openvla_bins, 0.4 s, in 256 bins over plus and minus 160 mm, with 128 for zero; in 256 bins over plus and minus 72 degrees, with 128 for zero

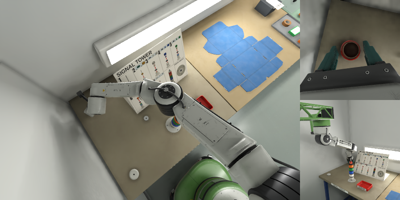R -334 41 851, -46 6 89, 48 -83 30, 65. Base. Camera 860, 2 -33 -94

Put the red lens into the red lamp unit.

126 128 132 128 128 128 127 128 128 128
